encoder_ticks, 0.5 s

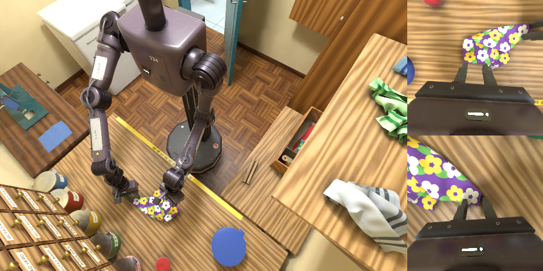R joints 65 -7 -96 32 -46 -5 77, 602 87 856, 22 30 -93, 76 -65 -3, 35. L joints -1 -6 15 108 -14 -85 -13, 508 279 949, 38 -1 -93, -19 -98 -7, 34. Torso joints 861. Base. Camera 481 486 1879, -33 -25 -91, -54 84 -4
2784,1968,950,2417,1528,1996,2924,35,2039,1984,2217,3281,1886,1086,1895,34,861,0,0,2048

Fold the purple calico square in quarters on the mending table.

2779,1976,954,2446,1533,1977,2936,10,2039,1983,2218,3282,1886,1086,1894,34,861,0,0,2048
